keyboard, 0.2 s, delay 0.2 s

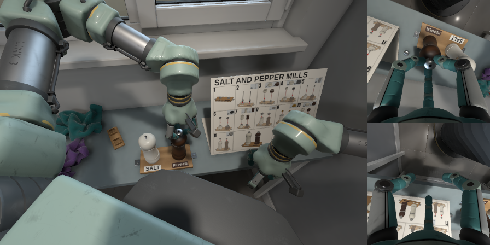R 239 524 196, 0 100 0, -97 0 22, 63, tips 0 -40 147, 34 20 147, -34 20 146. L -14 441 303, -2 100 2, -56 0 -83, 17, tips 0 20 146, 11 -8 144, -14 -9 144. Base. Head 21 52. Camera 612, 0 79 61, 100 0 0

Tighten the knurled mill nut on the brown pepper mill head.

L> e3 x15
